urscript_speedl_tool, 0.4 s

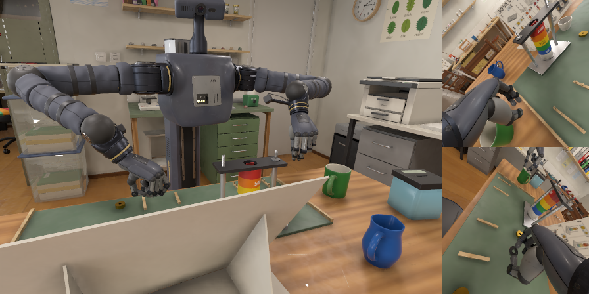R -183 343 600, 0 100 0, 100 0 9, 8, tips 18 30 106, 18 63 108, 6 44 67, -10 41 60, -21 41 54. L 249 270 764, 0 100 0, -4 0 100, 11, tips 15 -34 124, 24 -60 126, 6 -60 126, -10 -40 66, -21 -39 59. Base. Camera 411, 1 31 95, 100 -2 0

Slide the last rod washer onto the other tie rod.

speedl(in_tool([-0.053, 0.138, -0.173, 0.00, 0.00, 0.00]), a=5) # right
rq_move(240) # right
set_thumb([0.000, 0.000, 0.000]) # right
set_index([0.000, 0.000, 0.000]) # right
set_middle([0.000, 0.000, 0.000]) # right
set_ring([0.000, 0.000, 0.000]) # right
set_little([-0.001, 0.001, 0.002]) # right
speedl(in_tool([0.000, 0.000, 0.000, 0.00, 0.00, 0.00]), a=5) # left
rq_move(226) # left
set_thumb([0.000, 0.000, 0.000]) # left
set_index([0.000, 0.000, 0.000]) # left
set_middle([0.000, 0.000, 0.000]) # left
set_ring([0.000, 0.000, 0.000]) # left
set_little([0.000, 0.000, 0.000]) # left
set_base([0.000, 0.000, 0.000])
